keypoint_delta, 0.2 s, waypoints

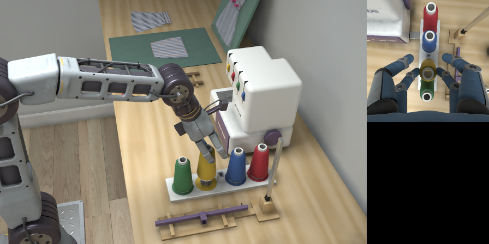R 73 794 793, 39 91 11, 28 0 -96, 57, tips 18 -36 147, 18 37 146, -18 25 151, -18 -25 151. Camera 944, 0 66 75, 100 1 0

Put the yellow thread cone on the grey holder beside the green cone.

R500522500501500496499500504t500500500i500500500m500483496r500517496
